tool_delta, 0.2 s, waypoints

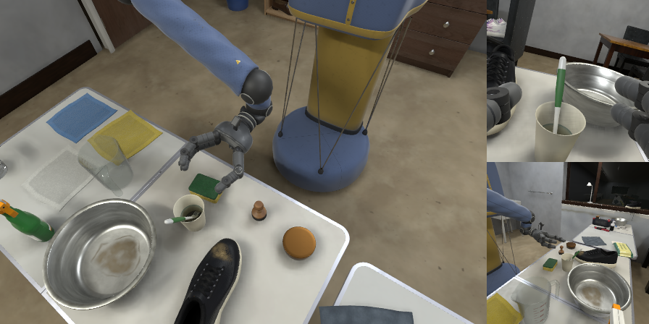R -146 630 413, -57 8 -81, -81 -17 56, 93, tips 0 -58 177, 15 57 178, -15 57 178. Camera 799, -5 82 58, 100 7 0

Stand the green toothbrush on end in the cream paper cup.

R506500480500498500499t500500499i500500499m500500499
